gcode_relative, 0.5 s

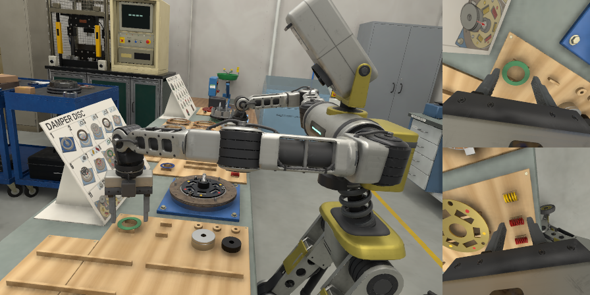R 271 -510 38, 0 0 -100, -100 9 0, 45. L 593 107 33, 0 0 -100, -98 -19 0, 68. Base. Camera 412 813 457, -5 -95 -30, -100 3 8

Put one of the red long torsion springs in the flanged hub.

T1 G91 G1 X-0.4 Y0.2 Z-7.5
T2 G91 G1 X0.0 Y0.0 Z0.0 A0.0 B0.0 C0.0 S68.3
